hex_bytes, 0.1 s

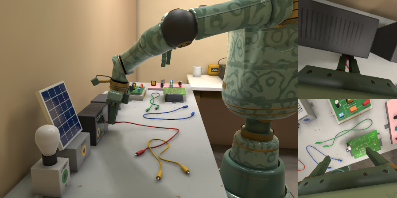R 91 153 1311, -7 100 1, 27 1 96, 110. L -131 312 872, -20 98 3, 10 -1 99, 10. Base. Camera 358, 0 26 97, 100 -1 0

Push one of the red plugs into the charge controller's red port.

80080080080080080000084380080F801815800FFF7FA7FF803
